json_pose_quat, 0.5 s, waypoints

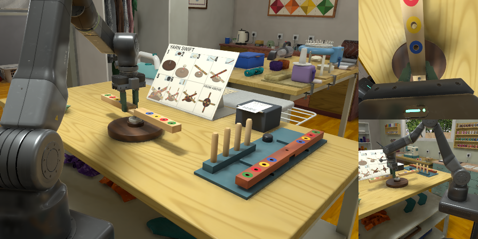R 594 98 1066, -1 -1 -100, 89 -45 0, 35. Base. Camera -309 -486 1399, 87 37 -33, 40 -92 2
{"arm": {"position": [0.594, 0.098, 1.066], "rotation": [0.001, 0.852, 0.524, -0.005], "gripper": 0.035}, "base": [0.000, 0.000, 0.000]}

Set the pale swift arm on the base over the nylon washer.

{"arm": {"position": [0.594, 0.099, 1.060], "rotation": [0.002, 0.851, 0.525, -0.004], "gripper": 0.025}}
